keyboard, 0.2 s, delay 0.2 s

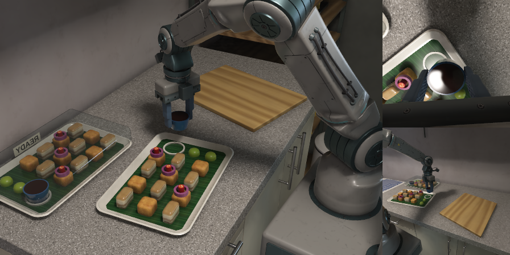R -33 592 984, 1 100 1, 80 -1 60, 57. Camera 682, 0 53 85, 100 0 0

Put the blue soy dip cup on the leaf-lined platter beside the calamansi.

> a1 f1 s1 x2
